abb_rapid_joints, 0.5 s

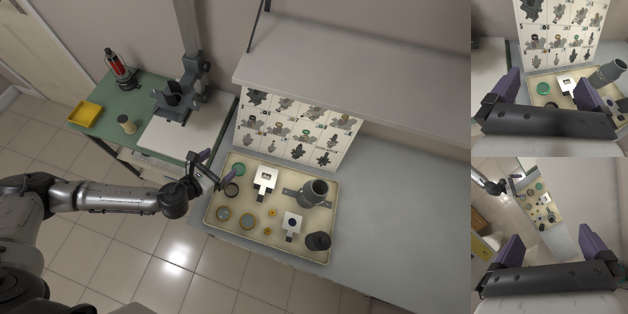R joints 125 6 -92 57 -59 100 -21, 554 18 711, 6 15 -99, 97 -23 2, 94. L joints 18 52 -66 127 -36 -51 -95, 423 171 201, 91 -28 -31, -29 -96 3, 94. Torso joints 631. Base. Head 24 66. Camera 214 24 817, 37 17 -91, 41 -91 0
T_ROB_R: MoveAbsJ [124.6,6.0,-92.5,57.3,-58.5,99.8,-20.6], vmax, fine, tool0;
T_ROB_R: g_MoveTo 94.0;
T_ROB_L: MoveAbsJ [17.8,52.0,-66.2,126.8,-35.9,-51.0,-95.2], vmax, fine, tool0;
T_ROB_L: g_MoveTo 94.0;
Set_torso [630.8];
Set_base [0.0,0.0,0.0];
Set_head [24.1,66.0];

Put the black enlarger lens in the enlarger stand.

T_ROB_L: MoveAbsJ [17.3,49.7,-68.8,127.1,-35.3,-55.9,-98.7], vmax, fine, tool0;
Set_base [-0.1,0.1,0.0];
